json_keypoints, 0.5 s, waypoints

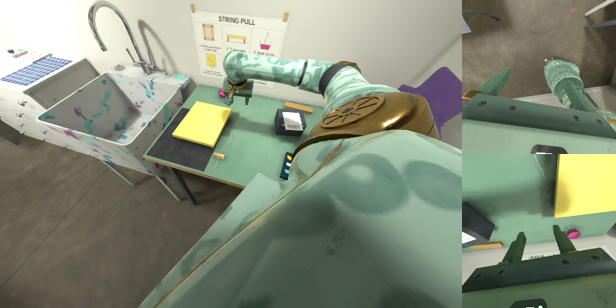R 462 -517 139, 19 -36 -91, 87 49 -2, 56. L 325 378 226, 0 0 -100, 0 -100 0, 110. Base. Head -49 55. Camera 106 -54 563, 38 -43 -82, -75 -66 0
{"right": {"points": [439.1, -473.3, 248.2, 428.5, -535.4, 139.3, 494.6, -498.7, 138.1]}, "left": {"points": [324.9, 377.7, 346.0, 325.4, 313.0, 225.8, 325.3, 443.0, 226.1]}, "base": [0.0, 0.0, 0.000], "head": [-0.852, 0.961]}

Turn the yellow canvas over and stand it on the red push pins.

{"right": {"points": [571.2, -509.7, 200.6, 552.1, -562.3, 87.9, 622.2, -533.8, 88.2]}, "left": {"points": [325.4, 377.6, 345.8, 325.7, 312.8, 225.7, 325.7, 442.8, 226.0]}, "base": [0.0, -0.1, 0.000], "head": [-0.850, 0.961]}
